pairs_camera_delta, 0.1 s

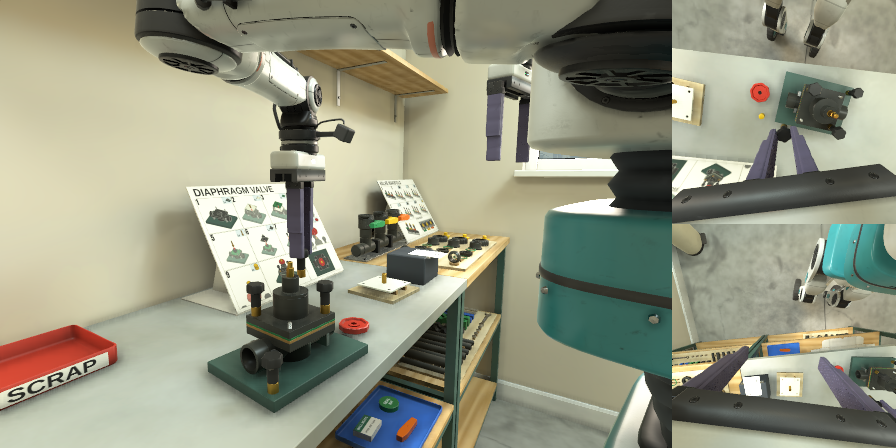R 346 -137 733, 0 99 13, -73 9 -67, 128. L -61 44 643, 0 99 13, -31 13 -94, 24. Base. Camera 1113, 0 -99 -13

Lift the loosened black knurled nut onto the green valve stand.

R: position x=+0 y=+0 z=+0 | L: position x=+2 y=+20 z=+11 rotation rx=+0.4 ry=+24.7 rz=+3.7 grip=-9 | base forward=+0 left=+0 turn_left=+0.0
